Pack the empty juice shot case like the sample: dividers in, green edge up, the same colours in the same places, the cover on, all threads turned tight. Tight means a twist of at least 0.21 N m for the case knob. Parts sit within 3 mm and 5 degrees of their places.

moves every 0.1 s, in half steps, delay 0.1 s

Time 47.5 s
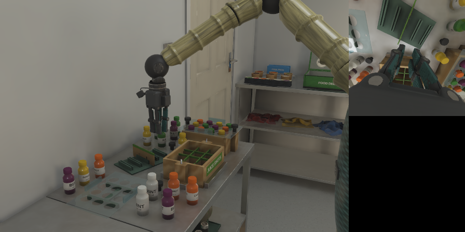C518 R478609555500600499565501576023e582496567

R423548538501514502500e433554488
R446556526501514502500e446548492
R472556515501510502500e464536496
R489542506501506502500e480522497
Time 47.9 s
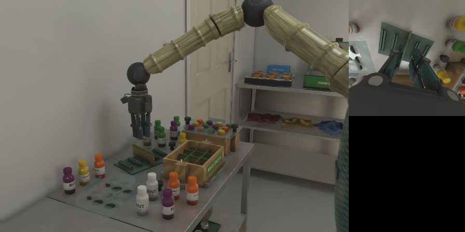C518 R465617562500600498571501570024e572504565

R498526501e491512500
R501512497e498504501
hold
hold
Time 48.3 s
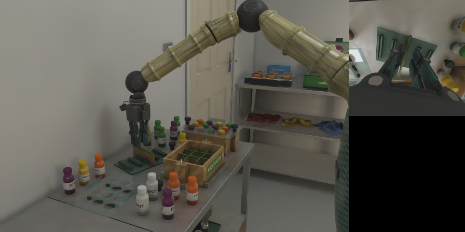C518 R464624562500600499573501568024e569508565

hold
R500500500
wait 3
R499520498
R496540497
R497546499
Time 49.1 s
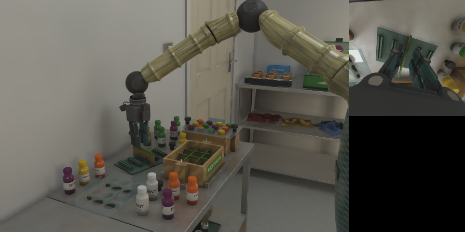C518 R464627562500600499573501568024e567510565

R499534498
R501518497501500502500
Re500504504
hold
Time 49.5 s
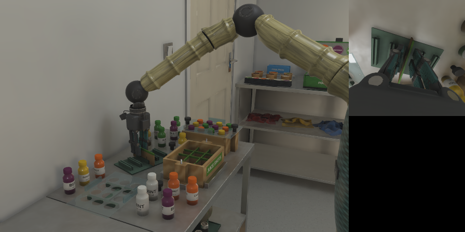C518 R463633562499600499573501568024e565512565

R500500500500500500476
hold
hold
R502498499
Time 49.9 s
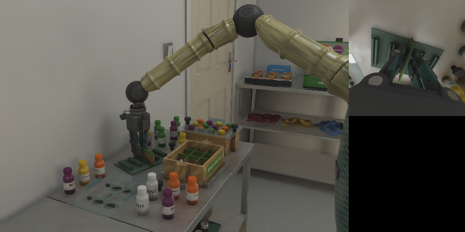C518 R463633562499600499573501568002e565512565

hold
hold
hold
hold
R500474500
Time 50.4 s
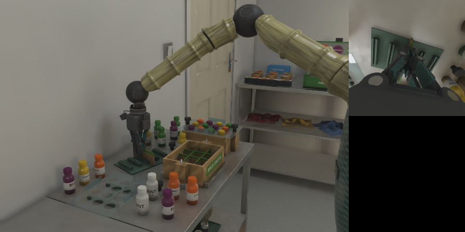C518 R463633562499600499573501568002e566512565

R501448497502498499500
R512420489502492499500e531458499
R528410476500488500500e545450504
R548414463500486500500e556440504
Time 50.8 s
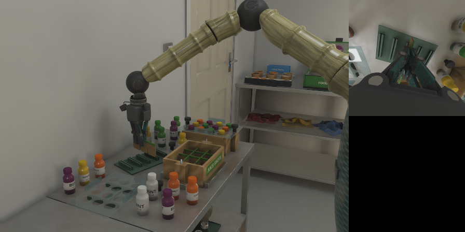C518 R466618560499600500570501572002e572504565

R563430449499484498500
R576450438499484498500
R581466435499484498500e560450502
R585478433499484498500e556460504
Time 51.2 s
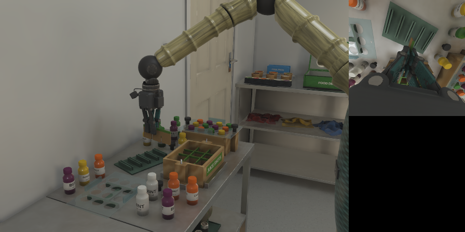C518 R481607548498600500561501579002e585491565

R588486431499486498500e555462501
R588494431499486498500e549466499
R584502431499484498500e542472498
R566520445499486498500e520486499
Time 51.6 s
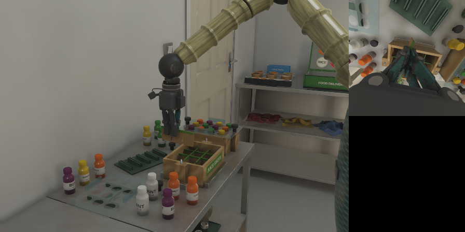C518 R500605533498600500551501586002e596483565

R546538462499490498500e503500501
R522540482499494498500e490508503
R506528495e489508501
R502512499
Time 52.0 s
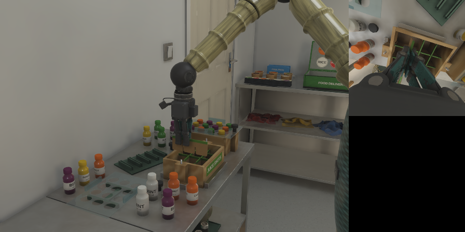C518 R506612528499600499547501588002e596483565

hold
hold
hold
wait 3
R499506498499498498500
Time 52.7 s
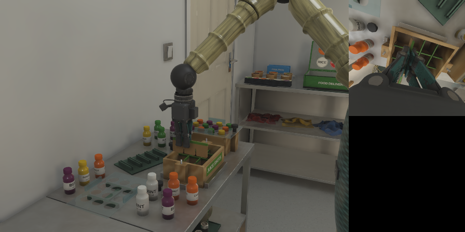C518 R506613528499600499547501588002e595483565

R499512498
R499524498
R499530498
R502528499
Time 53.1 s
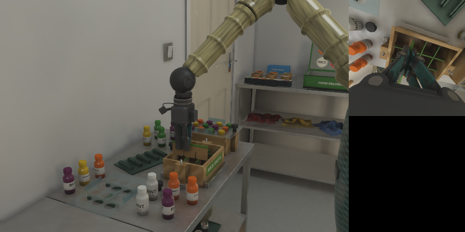C518 R506617528500600499546501589002e592485565

R500520500
R500510500
hold
hold
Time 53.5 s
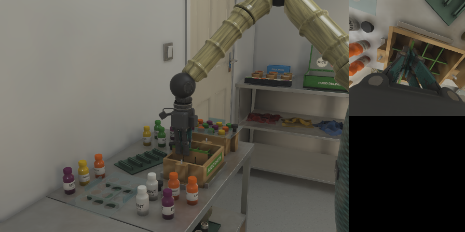C518 R506620528500600499546501589002e591486565

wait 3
R500502500
R500504500
R500508500
R502510499
R501508497e498506505
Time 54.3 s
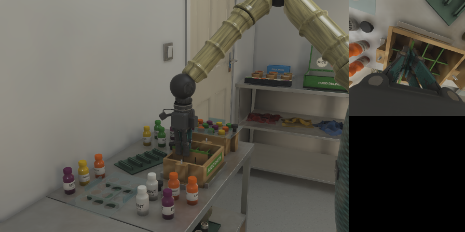C518 R506621528500600499546501589002e590486565

hold
hold
R500500500
hold
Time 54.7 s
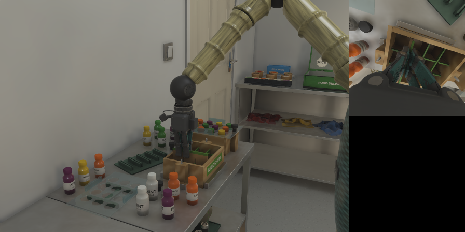C518 R506622528500600499546501589002e590487565

hold
R500514500
R500528500
R499538498
R499538498501502502500
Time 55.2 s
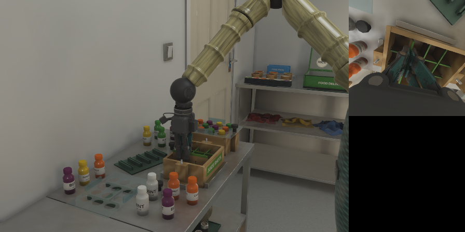C518 R506626528500600499546501589002e587489565

R502532499
R502520499500500500510e492512506
R500508500500500500508e497510508
Re500504504
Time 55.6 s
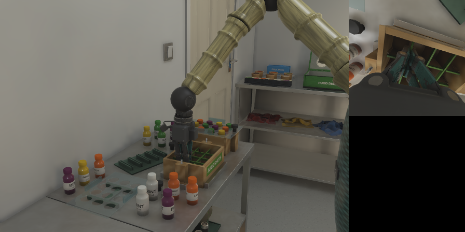C518 R506632528500600499547501588003e584491564

hold
hold
hold
hold
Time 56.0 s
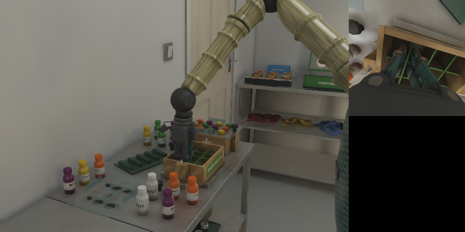C518 R506632528500600499547501588014e584491565

R499476498
R499448498500500500503
R501418497
R499404489500500500512e549464499
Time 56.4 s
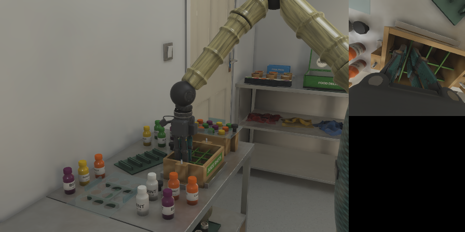C518 R506622528499600499547501588017e590487565

R491412462e528466485
R485438429500500500509e495470464
R479466405e465474446
R476486393500498500507e449480437
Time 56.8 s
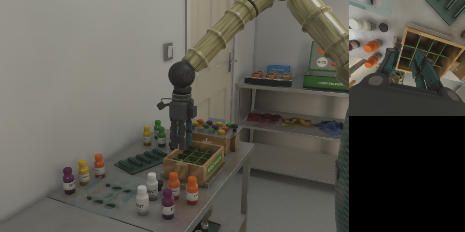C518 R503608515499600499547501588036e590479558

R476498390e441486434
R477504395500500500500e441492434
R481522417
R487540446
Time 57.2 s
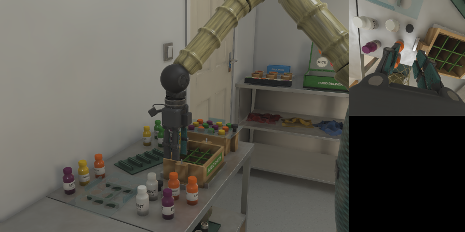C518 R498609493499600500547500589043e578477543

R493538474
R499524494
R501510502
hold
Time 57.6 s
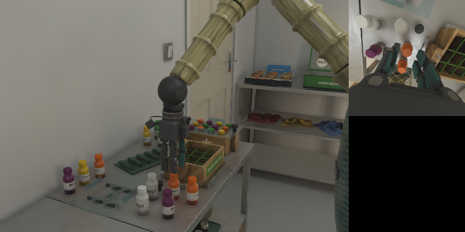C518 R497615490499600499547501589043e573479540

R500500500
hold
hold
R500516500
R497532499e480518501
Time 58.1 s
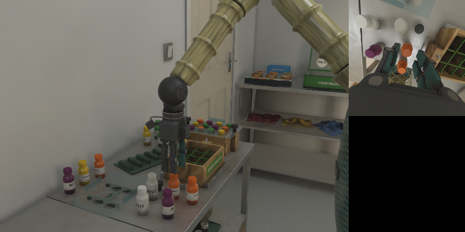C518 R497616490499600499546501589043e573479540

R497536499e478520500
R500528500e483514498
R502514499e492506497
Re497502499
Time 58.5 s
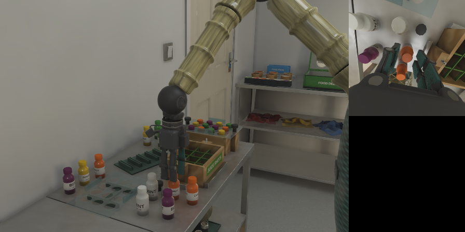C518 R497622490499600499546501589043e569482540

R500500500
R500500500500500500477
hold
hold
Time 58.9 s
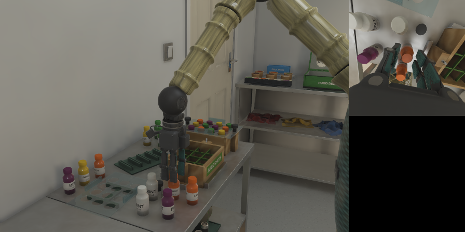C518 R497623490499600499546501589023e569482540

hold
hold
R500500500500500500496
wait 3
R500476500
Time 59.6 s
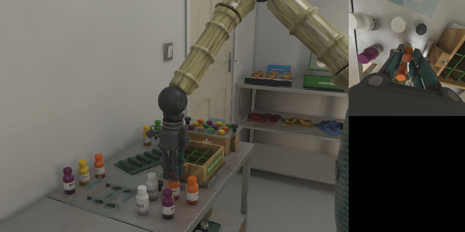C518 R497623490499600499546501589023e569482540

R499452503
R502426512
R507414526e559474530
R511414546e569480545
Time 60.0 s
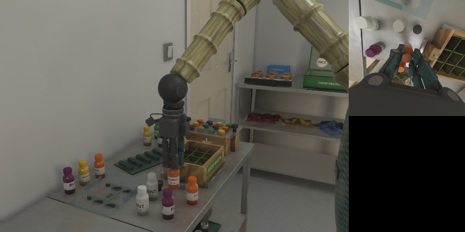C518 R497611492499600499546501589023e575478541

R514424565e571486549
R515440580e568494552
R517452588e566502553
R518466594e564508552
